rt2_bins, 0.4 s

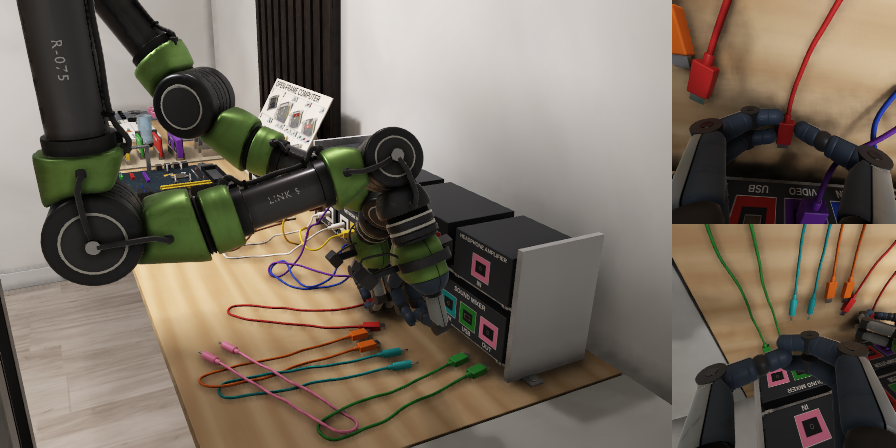R 466 -280 881, 20 24 -95, -5 97 24, 0, tips 0 -1 123, 12 2 128, -12 2 128. L 517 -49 780, 5 1 -100, -3 100 0, 13, tips 0 18 129, 12 -9 131, -12 -15 131. Base. Camera 56 -899 1305, 39 85 -36, 91 -42 0

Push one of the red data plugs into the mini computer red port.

0 128 128 128 128 128 128 255 128 122 135 128 133 133 128 133 133 128 128 128 128 128 128 255 128 117 122 128 134 124 128 137 124 128 128 128
